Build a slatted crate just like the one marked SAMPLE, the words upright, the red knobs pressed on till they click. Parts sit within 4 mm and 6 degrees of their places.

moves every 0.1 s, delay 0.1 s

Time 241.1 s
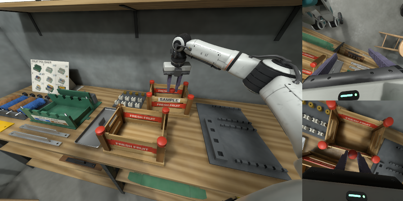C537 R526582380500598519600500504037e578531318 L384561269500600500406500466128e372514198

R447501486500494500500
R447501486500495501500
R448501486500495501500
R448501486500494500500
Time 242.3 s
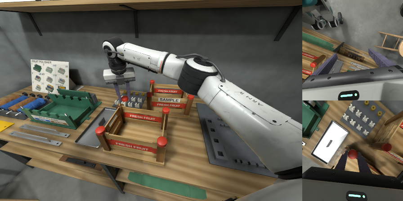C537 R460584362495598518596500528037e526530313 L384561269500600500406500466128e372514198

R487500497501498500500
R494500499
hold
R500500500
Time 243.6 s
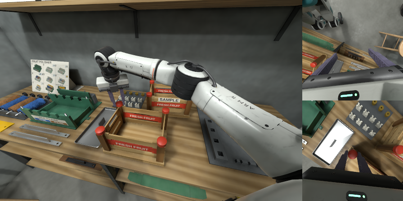C537 R455591360494598520595500531037e526533314 L384561269500600500406500466128e372514198

R500514500499500500500
R500518500
R500519500
hold
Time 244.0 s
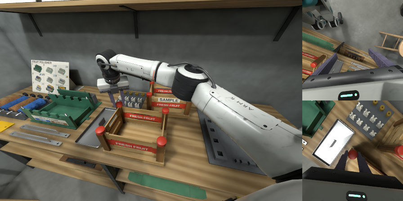C537 R455592361493598520595501531037e526534315 L384561269500600500406500466128e372514198

hold
hold
R501511500
R501505500
R501500500
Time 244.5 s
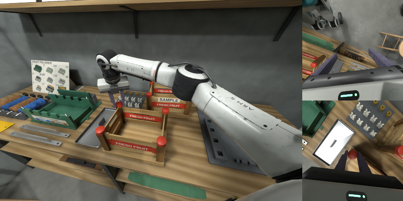C537 R455592360493598519595501531037e526534314 L384561269500600500406500466128e372514198

R501497500
R501496500
hold
hold
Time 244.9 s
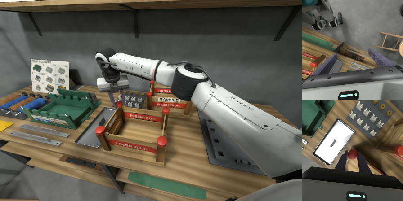C537 R455591360494598518595500531037e526533313 L384561269500600500406500466128e372514198

hold
hold
R501501500
R501502501502500499515
R501502501
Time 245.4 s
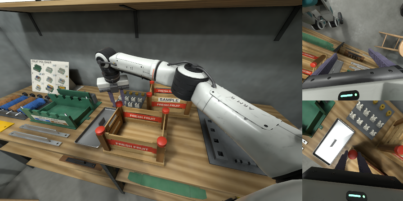C537 R455592360494598519595500531037e526533314 L384561269500600500406500466128e372514198

hold
hold
hold
hold
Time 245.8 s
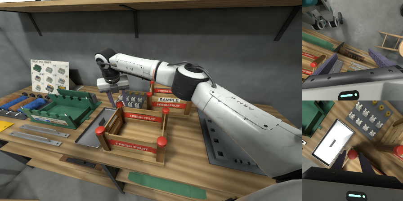C537 R455592360494598520595499531052e526533314 L384561269500600500406500466128e372514198

hold
R500492500
R501482500500500500508
R503474499
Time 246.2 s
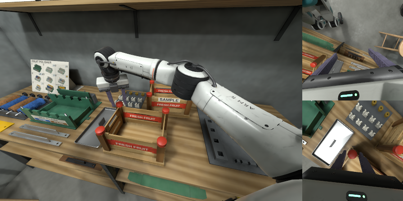C537 R455588360494598520595499531052e526531313 L384561269500600500406500466128e372514198

R510471499499500500500
R529479499498500500500
R547490498496500499500
R555495498495500499500
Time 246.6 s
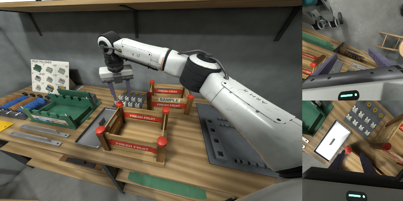C537 R467579359495598517595499531060e538527317 L384561269500600500406500466128e372514198

R555495498496501499500
R556495497496500498500
R556495497495500498500
R556495497495500499500
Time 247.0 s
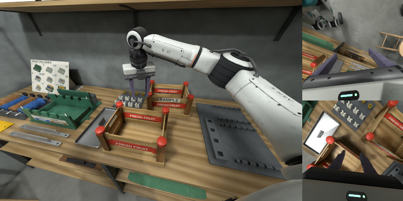C537 R492576358496599512595500531060e561528320 L384561269500600500406500466128e372514198

R556495497495500498500
R555495497495500498500
R555495498496500498500
R554496498496500498500
